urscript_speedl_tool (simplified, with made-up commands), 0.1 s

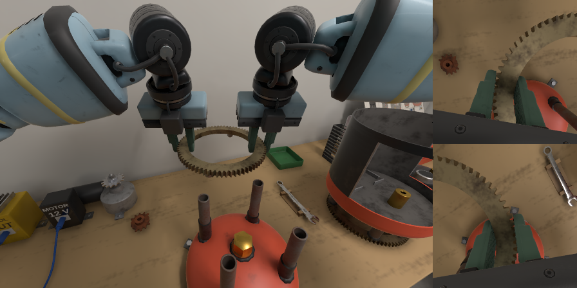R 94 197 329, 0 97 25, 100 0 1, 23. L -72 195 329, 1 95 31, 100 -1 -1, 23. Base. Camera 436, 0 50 86, 100 0 0

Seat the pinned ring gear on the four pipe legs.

right: speedl(in_tool([-0.192, 0.052, -0.062, -0.08, 0.02, 0.23]), a=5)
right: rq_move(253)
left: speedl(in_tool([-0.149, 0.066, -0.058, -0.09, 0.04, 0.22]), a=5)
left: rq_move(255)
set_base([0.000, 0.000, 0.00])
